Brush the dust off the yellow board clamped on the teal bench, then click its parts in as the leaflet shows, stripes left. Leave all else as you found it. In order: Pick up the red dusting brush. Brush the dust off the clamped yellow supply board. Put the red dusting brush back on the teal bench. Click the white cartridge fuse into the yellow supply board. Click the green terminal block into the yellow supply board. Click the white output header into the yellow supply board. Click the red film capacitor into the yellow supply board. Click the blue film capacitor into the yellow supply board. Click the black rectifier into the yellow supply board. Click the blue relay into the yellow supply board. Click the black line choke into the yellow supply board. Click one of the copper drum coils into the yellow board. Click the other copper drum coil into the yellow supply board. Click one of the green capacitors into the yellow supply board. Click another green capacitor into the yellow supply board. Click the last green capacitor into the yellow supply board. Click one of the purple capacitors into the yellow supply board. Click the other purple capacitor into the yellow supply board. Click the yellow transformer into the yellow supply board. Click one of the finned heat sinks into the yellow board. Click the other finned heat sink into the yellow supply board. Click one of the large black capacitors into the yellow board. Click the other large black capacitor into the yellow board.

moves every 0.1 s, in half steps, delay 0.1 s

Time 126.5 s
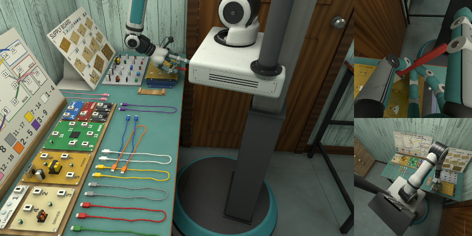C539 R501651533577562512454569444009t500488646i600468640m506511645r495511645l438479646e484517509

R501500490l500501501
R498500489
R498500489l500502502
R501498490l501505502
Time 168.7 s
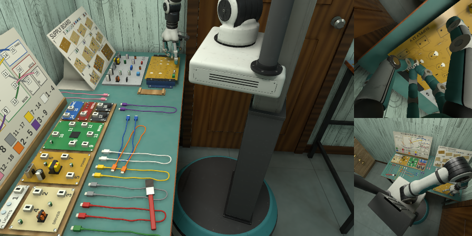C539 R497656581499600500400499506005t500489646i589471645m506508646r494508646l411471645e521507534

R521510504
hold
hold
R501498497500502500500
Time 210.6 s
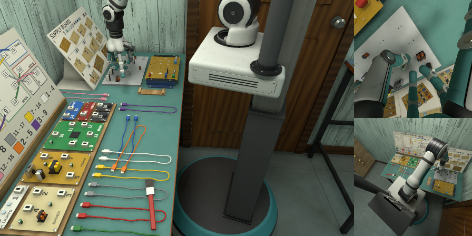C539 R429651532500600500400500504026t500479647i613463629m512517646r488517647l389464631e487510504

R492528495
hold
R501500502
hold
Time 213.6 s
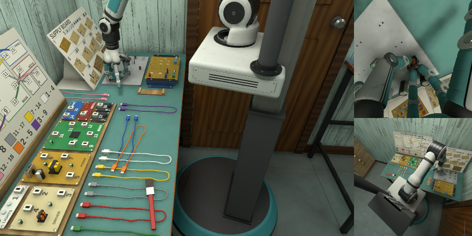C539 R427662531500600500400500504018t500484648i613463629m510514648r490514647l389464631e483517505

Rt500514491i495502504m493490492r507489492l501500501
Rt500522485i494502505m489485487r511484488l504501504
R503488501t500523485i494502505m490484488r511483488l506502505
R502472499i494502505m492484489r509484489l507502506
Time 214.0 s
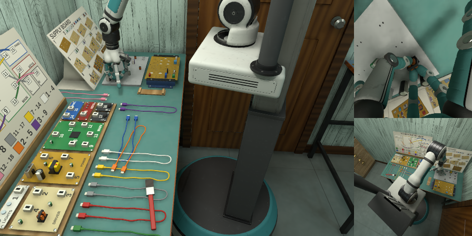C539 R427662531500600500400500504013t500485646i608465633m507512645r493512645l392465633e483517505

R505454501i494502505l506502505
R514442501i494502504l506502504
R539450502i494502504m493484490l503501502
R570472504i494502504r508483490l502501502
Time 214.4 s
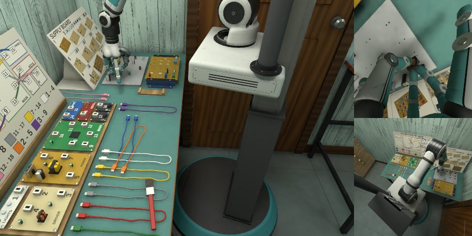C539 R429652531500600500400500504013t500485646i601467639m507512645r493512645l400467639e489508503

R597490507502502499500i493502504m494483490l504502503
R616496507i493502504r507483489l503501502
R624498507499502498500l501500500
R626500508i496502502l497499498
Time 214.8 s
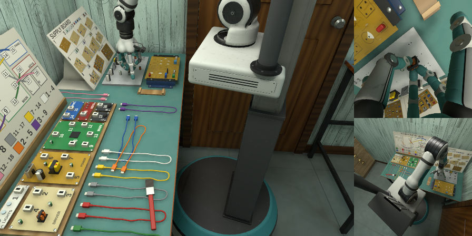C539 R451650533500600501400500505013t500485646i593470643m507512645r493512646l404469643e499499505

R615502508500502500500
R595506506
R568516504
R536528502i499500500m494483489r506483489
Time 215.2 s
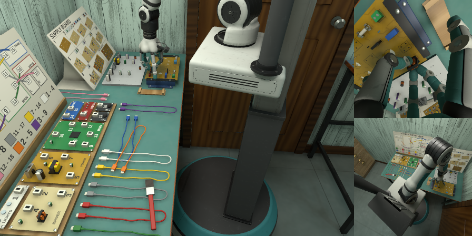C539 R474651534499600500400499506013t500485646i590471645m507512645r493512645l402468642e507495509

R514528501
hold
Rm495483490r505483490
hold
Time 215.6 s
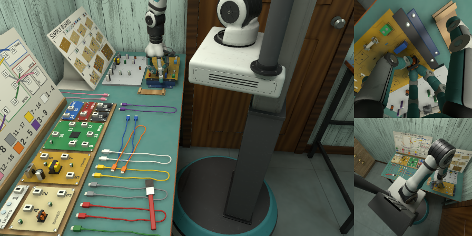C539 R476655534500600500400500506012t500485646i589471645m507512645r493512645l402468641e505498511

hold
Rr504482490
hold
hold
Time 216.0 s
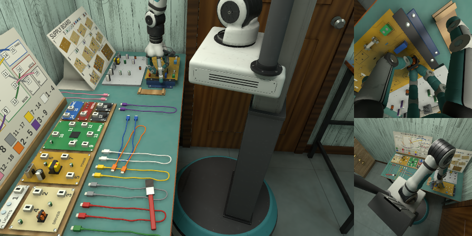C539 R477655534500600500400500506013t500485646i589471645m508512645r493511645l402468641e505498511

R502502499
R502504499502500499500
R502504499
R503504501t500523484m496483490r503482489
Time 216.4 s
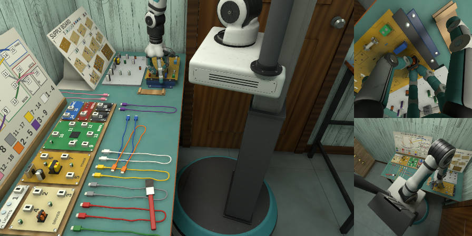C539 R477656534501600501400501506013t500485646i589471645m508512645r493511645l402468641e504498511

R503504501
R502504499
hold
hold
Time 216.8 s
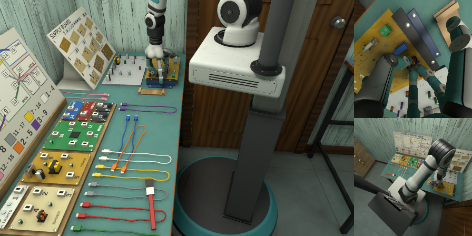C539 R477657534501600501400500506013t500485646i589471645m508511645r492511645l402468641e504499511

Rm497483490r503482490
hold
hold
R503504501
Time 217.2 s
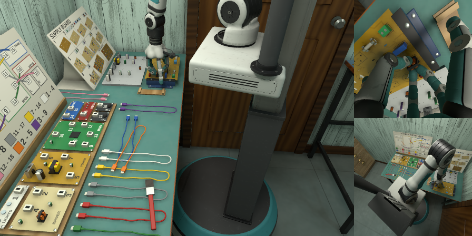C539 R477657534501600501400501506012t500484646i589471645m507511645r492511645l402468641e504499511

R503510501m498483491r502482491
R503512501
R503514501
hold
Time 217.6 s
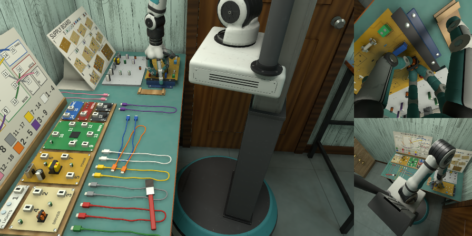C539 R476658534500600501400500506012t500485646i589471645m508511645r492511645l402468641e503500512

Rt500522486m490485489r510485489
R503506501
R503498501
hold
hold
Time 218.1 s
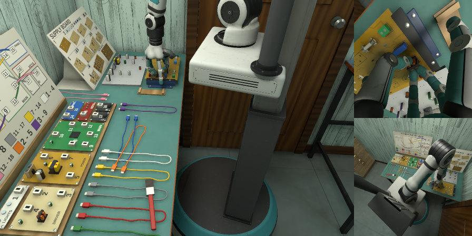C539 R477658534501600501400501506012t500485646i589471645m507512645r493512645l402468641e504499512

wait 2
Rt500512494m495492495r505492495
Rt500500501m500499500r500499500l499500500
Rt500499500m500501500r500501500
hold
Rt500500498m500500499r499500499
Rt500499499i502499499m501501499r499501499
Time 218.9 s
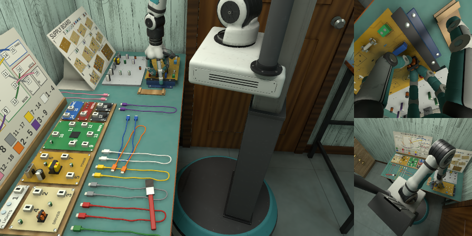C539 R476658534501600501400501506016t500483646i589471645m508514645r493513645l402468641e503499512

R502498499t500497500m502502500r497502500
Rt500497500m502502500r497502500l500500501
Rt500499500r498502500
Rt500499500i510497494m502501501r498502501l493498495
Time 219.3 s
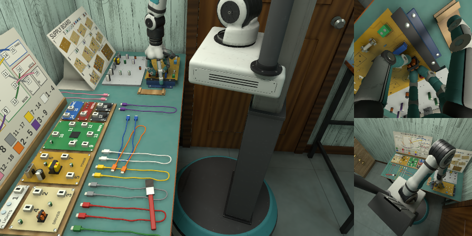C539 R477658534501600501400501506022t500480646i591470644m509515645r490515645l401468641e504499512

R503492501i513496492m502501501l491497493
R503482501i517495489m502501501r498501501l493497494
R502474499t500499501i512496491m502501501l496498496
R500470500i509497493r499501501l496499496
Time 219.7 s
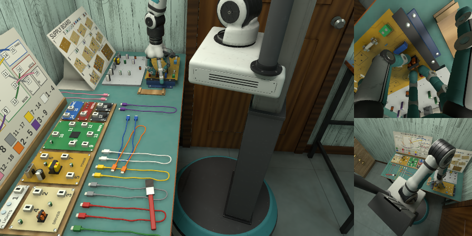C539 R477655534501600501400501506025t500479646i606466635m511516646r488517646l395466636e505497510

R500476500
hold
hold
hold
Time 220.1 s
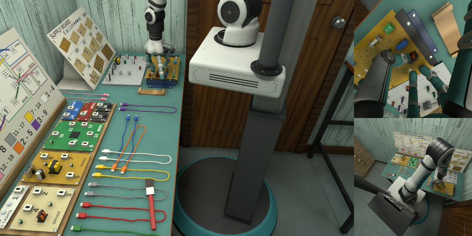C539 R476652534501600501400500506027t500478647i612464630m512517646r488518647l395466636e507495509

hold
R493500519500504500500t500504500m498497500r502497500l492497493
R478500541500510500500t500503499m499498499r501498499
R461504570498518501500t500510495i497501503m495493496r505492496l495498496
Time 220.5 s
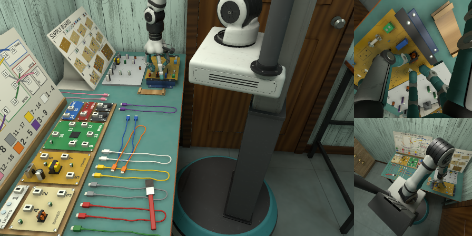C539 R475652537501600501400501508024t500480647i612464630m511516647r488516647l392465634e506497511

R445506594498524501500t500502500i500500499m499498500r501498500l497499497
R436506611500528500500t500504499i499500500m498498499r502497499
R432506616500528500500t500509495i497501503m495493496r505493496l502501502
R433506617501530502500t500498501i502499499m501502501r499501501l499500499
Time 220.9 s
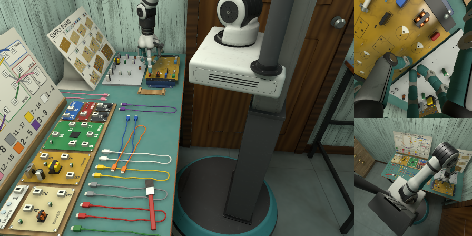C539 R462653558501600500403501526014t500486645i611464630m509512645r491512645l388464630e502507521

R432506616501530502500t500502499i499500501m498498499r502498499l502500501
R434504612501528502500t500493504i502499498m503504503r498504503l499499498
R439504604501526502500t500501500i501500499m500499500r501500500l498499498
R454502579503520501500t500496502i504499496m502502502r498503502l498500498
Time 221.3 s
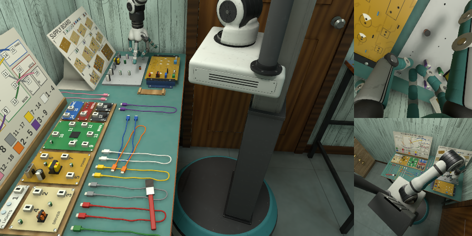C539 R448655583501600499411501546012t500486645i610464632m508511645r492511645l392465633e497524531

R470502551503512501500i503499497l497499498
R486498523l496499496
R497498507501502502500t500499501i503499497l496499496
Rl497499497
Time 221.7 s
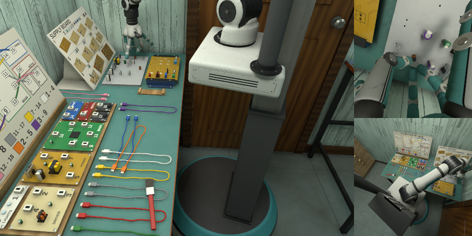C539 R442656593501600499415501553017t500484646i611464631m510513646r491513646l390464631e496530534

hold
hold
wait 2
R500498496
hold
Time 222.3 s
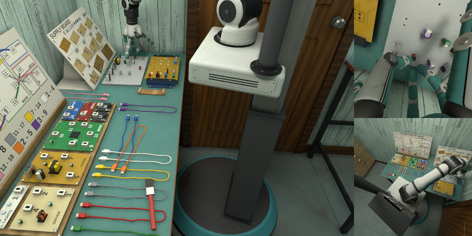C539 R442656593500600500416500554017t500483647i611464631m510513646r490514647l388464629e496530534

hold
hold
R502512499
R502528499
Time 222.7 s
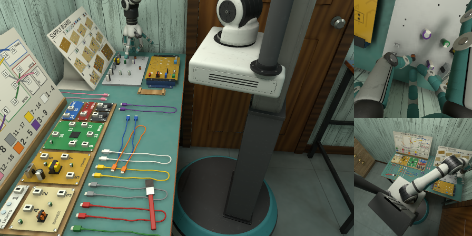C539 R442656593500600500416500554017t500483647i611464631m510513646r490514647l388464629e495530534

R502536499
R500532500
R500518500
hold
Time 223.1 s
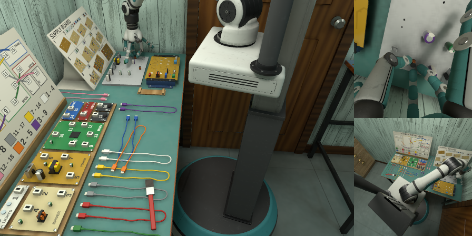C539 R441663593500600500416501554017t500483647i611464631m510513646r490514647l388464629e494535535

hold
hold
hold
hold
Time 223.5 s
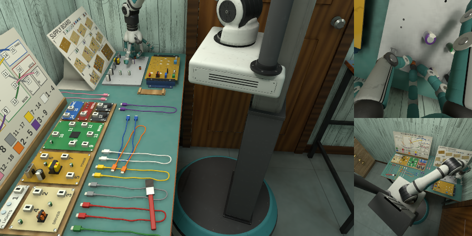C539 R441663593500600500416500554017t500483647i611464631m510513646r490514647l388464629e494535535

Rt500504500i501499498m498498500r502497500
Rt500505500m497497500r503496500
Rt500505500m497496500r503496500
Rt500505500m497496500r503495500
Rt500501500m500499500r501498500
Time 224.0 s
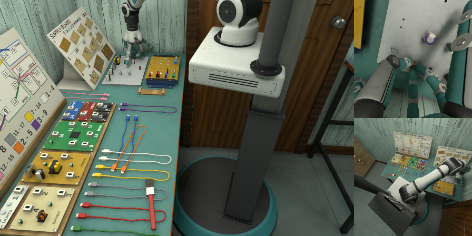C539 R441663593500600500416500554010t500488647i609464633m508511647r492511647l388464629e494535535

Rt500509494i503500497m495494495r505493495l502501502
Rt500518487i500501500m490487489r510487489l506502505
Rt500523483i497501502m487483486r513483485
R502488499t500522485i496501503m488484487r512484486l506502505
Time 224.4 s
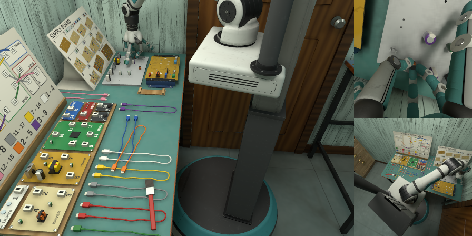C539 R441663593500600500416500554006t500490646i606466635m507509646r494509646l391465632e494535535

R502470499t500521485i497501503l506502505
R509458492i498501501l506502505
R524460481l506502504
R550468463i498501501l506502504
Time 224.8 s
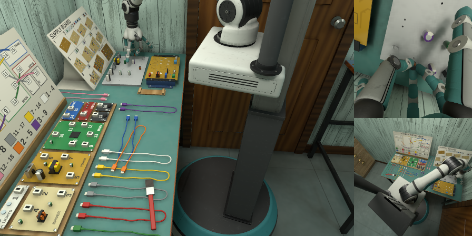C539 R443657592500600500416500554006t500490646i600468640m507509646r494509646l398467638e496528533

R579480441i495502503l507502504
R595490426500502500500i494502504l507502504
R597500425
R579508438500502500500i496501502l505502503
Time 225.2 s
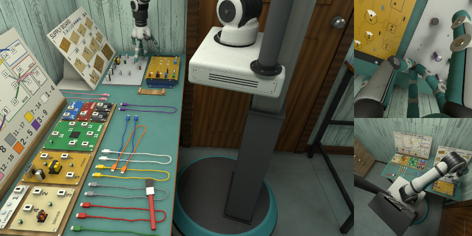C539 R460654579500600500416499554006t500490646i595469642m507509646r494509646l406469643e504512528

R554516458
R529514478
R512506493i498500501
R503500498
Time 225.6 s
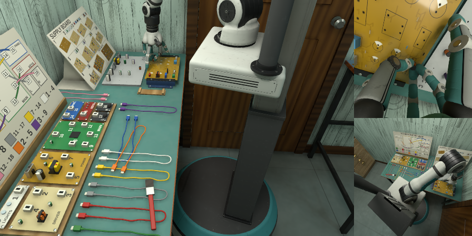C539 R470657571500600500416499555006t500490646i592470644m507509646r494509646l410471645e506510527

hold
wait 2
R503500501
R503502501498502501500
R500504500
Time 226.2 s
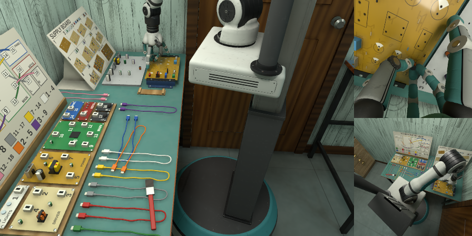C539 R470657571500600500416500555006t500490646i591470645m507509646r494509646l410471645e506510528

R500504500
R502502499
R502502499
hold
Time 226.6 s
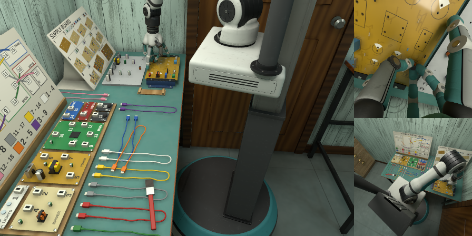C539 R470658571499600499417500555006t500490646i591470645m507509646r494509646l410471645e506511528

hold
hold
R502504499
R502510499
R502512499
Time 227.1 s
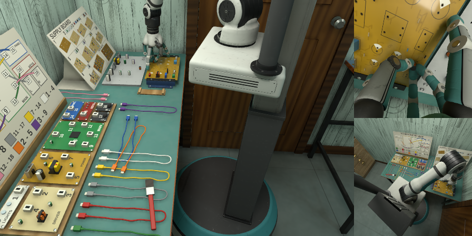C539 R470659571499600499417500555005t500490646i591470645m507509646r494509646l410471645e506511528

R502516499
hold
R502512499
R502506499
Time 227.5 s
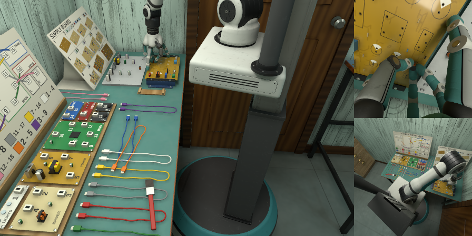C539 R470659571499600500417500555005t500489646i591470645m507508645r494508645l410471645e505512529

R503498498
hold
R502500499
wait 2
Rt500511493m494492494r506492494
Rt500499500m500499500r500499500
Rm500501500r500501500
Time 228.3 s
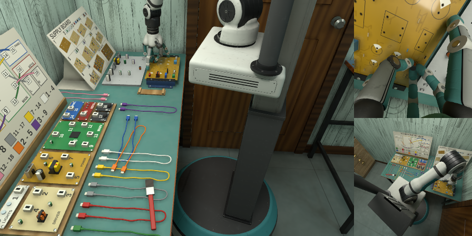C539 R470659571499600499417500555008t500488646i591470645m507509646r493509646l410471645e506511528

Rm500501500r500501500
Rt500500499m500501499r500501499
Rt500499499r499501499
Rt500498499m501501499r499501499
Rt500498500m501501500r499501500
R501488497500498500500t500499500m501501500
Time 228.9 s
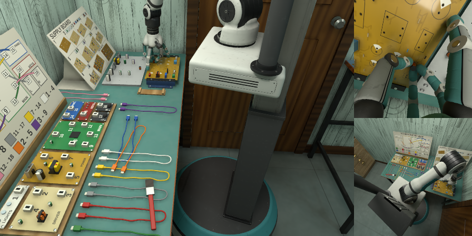C539 R470659571499600499417500555012t500486645i591470645m509511645r492511645l410471645e506511528

R498468497500496500500t500499501i505498497l495498497
R484454489500484500500i512496493m500501501r499501501l488496493
R459452475500464500500i513496492m500501501l487496492
R437468466502446499500t500499500i512497492r499501501l488496491
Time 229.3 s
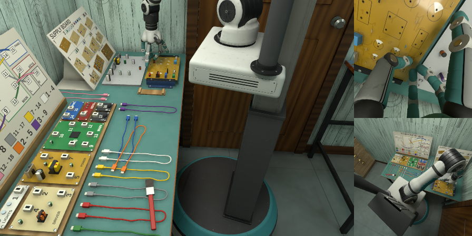C539 R466651569499600499410500543015t500484646i600467639m509512646r491512646l400468640e506507524

R426492458502434499500t500499500i509498493m501501500r499501501l490497492
R436516464500444500500i507498494l491497493
R463530478500466500500l494498495
R487526489500484500500i504499497l497499497
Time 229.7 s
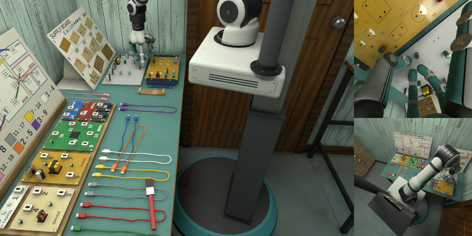C539 R452654562501600500400501506017t500484646i608465634m510513646r491513646l389464631e498510520

R498512497
Ri504499496
Ri503499497
R502498499
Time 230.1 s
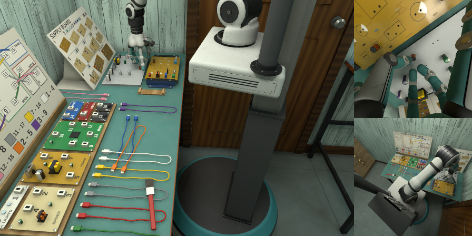C539 R452655561501600500400501504017t500484646i612464630m510513646r491513646l388464630e498511520

hold
hold
R502514499
R502530499
R500538500
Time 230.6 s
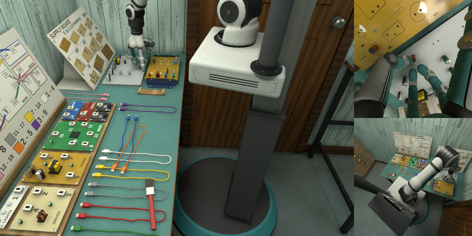C539 R452659561501600500400501504017t500484646i613464629m510513646r491513646l388464629e496513522

R500532500501500502500
R502518499
hold
R502500499
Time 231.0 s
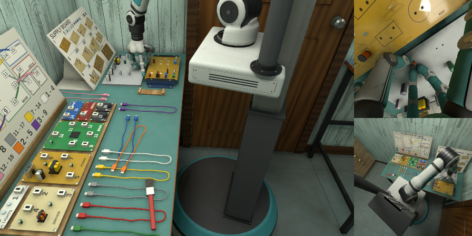C539 R452663561500600500400500504017t500484646i613464629m510513646r491513646l388464629e495516523

hold
Rt500501500r501499500
Rt500504500m498497500r503496500
Rt500504500
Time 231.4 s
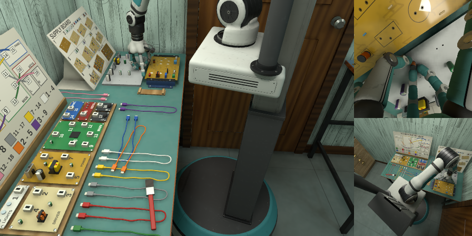C539 R452664561500600500400500504015t500485646i613464629m510513646r491512647l388464629e495517523

Rt500504500m497497500r503496500
Rt500505500m497497500r503495500
Rt500499500m497496500r500500499
Rt500504497m498497498r503496497
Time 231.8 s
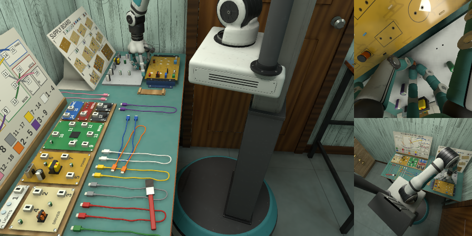C539 R452663561500600500400500504009t500487648i613464629m508510647r493509648l388464629e495516523

Rt500513492i496501504m494491493r508489492l503501503
Rt500521487i494502505m490487489r512484488l505501504
Rt500517490m492489492r510488491l506502505
R502494499i494502505r509488491l506502505
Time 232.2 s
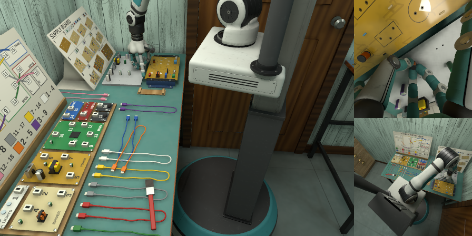C539 R452664561500600500400500504006t500489646i607465634m507509646r494508646l392465633e495517523

R502482499i494502505m492489492l506502505
R503468501i494502505l506502504
R509460506i494502504l506502504
R519460519i495501503l506502504
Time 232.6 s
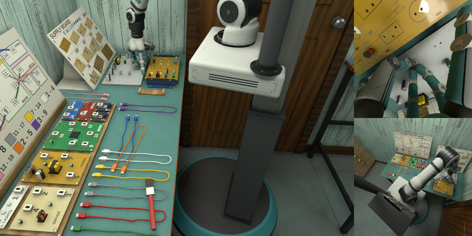C539 R452658562500600501400500504006t500489646i601468639m507509646r494508646l399467638e497513522

R541472541498502501500i496501502l507502504
R561484562i495501503l507502504
R568496571500502500500i495502503l507502504
R565504568502502499500
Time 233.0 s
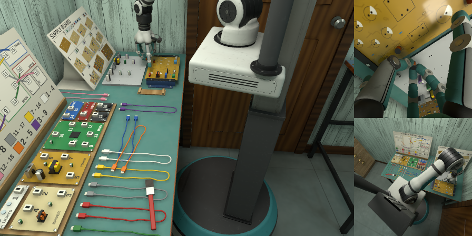C539 R463654574499600500400499505006t500489646i595469643m507509646r494508646l407470643e504511527

R548512548m491488491r509487491l504501502
R528516527500502500500i498500501
R512510512t500518489m490487490r509486490
hold
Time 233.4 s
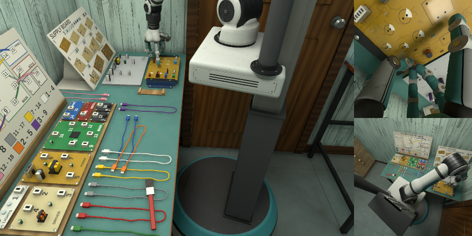C539 R470657581499600500400499506006t500489646i592470644m507509646r494508647l411471645e508513532

R501498497502500499500
hold
hold
R502498499
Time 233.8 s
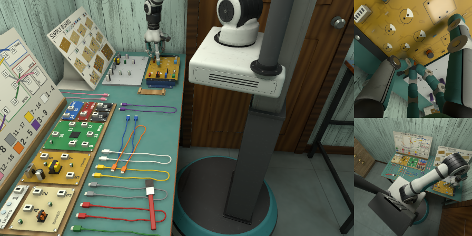C539 R470657581500600500400500506006t500489646i592470644m507509646r494508647l411471645e507513532

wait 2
R500500500498500501500
R501502502496500500500
R501502502496500500500
R500502500
R502504499
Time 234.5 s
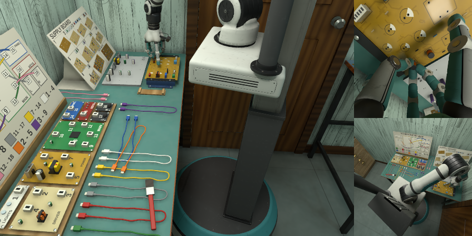C539 R470658582500600498400500506006t500489646i592470644m507509646r494508647l411471645e507515533

hold
R502500499
hold
hold
